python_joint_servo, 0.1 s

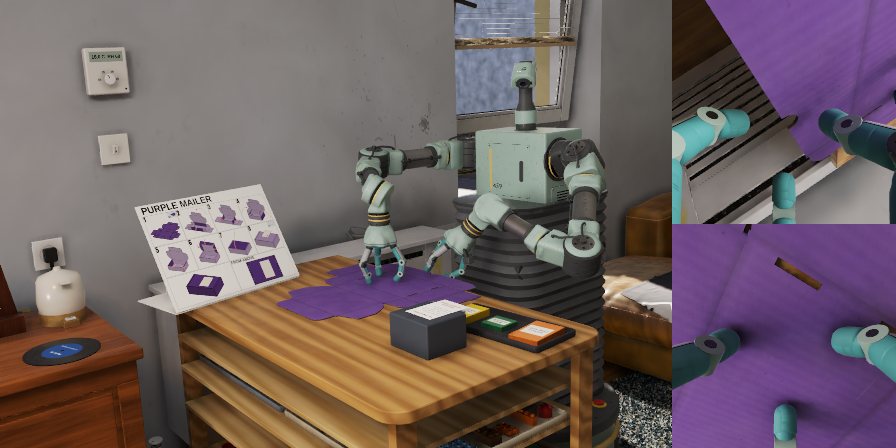R joints 91 14 -101 74 -115 96 31, 567 -53 761, 0 0 -100, -100 1 0, 70, tips 0 -42 146, 39 22 145, -36 22 145. L joints 50 34 -63 132 -153 86 66, 404 -5 763, 27 -61 -75, 96 17 21, 55, tips 0 35 147, 30 -18 146, -31 -18 146. Torso joints 211. Base. Camera 1780 1462 1312, -56 -80 -20, -81 58 -6
right.servo_j([1.596, 0.241, -1.766, 1.294, -2.001, 1.667, 0.548])
right.gripper.move(0.070)
right.move_thumb(0.000, -0.042, 0.146)
right.move_index(0.039, 0.022, 0.145)
right.move_middle(-0.036, 0.022, 0.145)
left.servo_j([0.871, 0.590, -1.105, 2.309, -2.674, 1.507, 1.144])
left.gripper.move(0.055)
left.move_thumb(0.000, 0.035, 0.147)
left.move_index(0.030, -0.018, 0.146)
left.move_middle(-0.031, -0.018, 0.146)
torso.move(0.211)
base.move(0.000, 0.000, 0.000)

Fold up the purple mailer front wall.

right.servo_j([1.567, 0.243, -1.772, 1.294, -2.014, 1.640, 0.559])
right.gripper.move(0.043)
right.move_thumb(0.000, -0.032, 0.144)
right.move_index(0.025, 0.014, 0.144)
right.move_middle(-0.024, 0.014, 0.144)
left.servo_j([0.874, 0.590, -1.104, 2.306, -2.670, 1.508, 1.142])
left.move_index(0.031, -0.018, 0.146)
left.move_middle(-0.030, -0.017, 0.147)
